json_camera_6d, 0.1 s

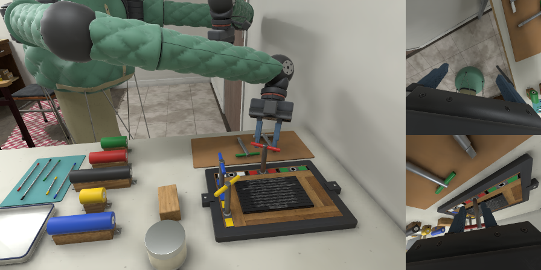R 170 27 670, -17 98 -7, 94 14 -31, 34. L 67 -256 899, 4 86 52, -55 45 -70, 110. Camera 432, -4 -86 -52
{"right": {"position": [0.170, 0.027, 0.670], "rotation": [0.296, 0.118, 0.948, 0.940, 0.141, -0.311], "gripper": 0.034}, "left": {"position": [0.067, -0.256, 0.899], "rotation": [0.835, 0.258, -0.486, -0.549, 0.449, -0.705], "gripper": 0.110}}

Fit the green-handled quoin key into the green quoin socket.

{"right": {"position": [0.168, 0.023, 0.677], "rotation": [0.250, -0.053, 0.967, 0.964, 0.105, -0.244], "gripper": 0.034}, "left": {"position": [0.068, -0.256, 0.899], "rotation": [0.835, 0.257, -0.487, -0.549, 0.450, -0.704], "gripper": 0.110}}
